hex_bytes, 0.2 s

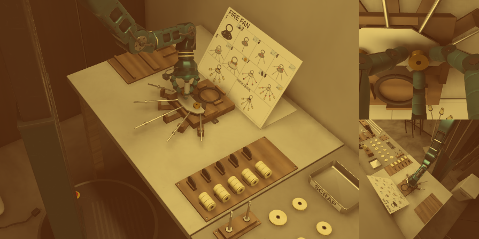R 38 1257 1387, -1 100 1, -9 -1 100, 32, tips 0 -25 152, 21 12 153, -21 12 152. Base. Camera 1324, 1 71 70, 100 -1 0

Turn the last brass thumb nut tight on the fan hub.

80D7FA7FD80480726EC7D800800800800800800800800800800800800
